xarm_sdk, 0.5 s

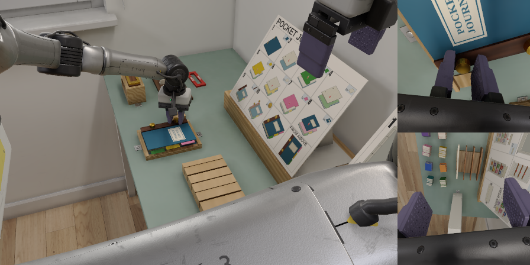R 544 33 544, -2 13 -99, 95 30 2, 94. L 447 604 55, 0 0 -100, -88 47 0, 24. Base. Camera 232 -346 768, 23 75 -62, 96 -30 0
right.set_servo_cartesian([543.6, 33.2, 543.6, 178.9, -7.7, 107.8])
right.set_gripper_position(850)
left.set_servo_cartesian([447.0, 604.3, 54.6, 180.0, 0.0, -117.8])
left.set_gripper_position(220)
base.move(0.0, 0.0, 0.0)

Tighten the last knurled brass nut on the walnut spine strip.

right.set_servo_cartesian([543.7, 32.9, 543.2, 178.9, -7.7, 107.8])
left.set_servo_cartesian([447.2, 603.6, 54.5, 179.9, 0.0, -56.0])
base.move(0.0, -0.1, 0.0)
